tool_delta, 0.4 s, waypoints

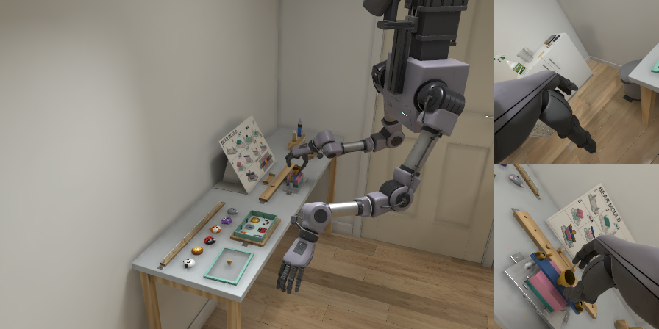R 231 937 1940, -14 95 28, -97 -19 16, 48, tips 15 15 124, 23 79 126, 5 78 125, -11 40 66, -27 37 59. L 130 931 1093, -2 100 0, 65 1 76, 96, tips 15 12 123, 26 -105 124, 5 -106 125, -16 -106 122, -40 -102 103. Base. Camera 1048, -1 43 90, 100 2 0

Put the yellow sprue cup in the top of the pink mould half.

R487475426493508500501t500500500i500500500m500500500r500501499l500500500 L500500500 B500500500
